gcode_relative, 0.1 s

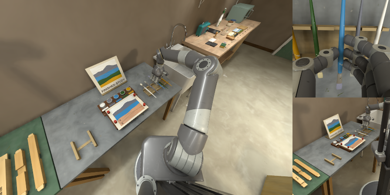R 700 68 89, -8 6 -100, -66 74 10, 5, tips 0 -16 175, 30 12 177, 0 13 178, -30 13 178. Base. Camera 13 158 778, 58 1 -81, 2 -100 0

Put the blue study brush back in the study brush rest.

G91 G1 X0.5 Y-0.6 Z-7.0 A0.0 B0.0 C0.0 S0.0
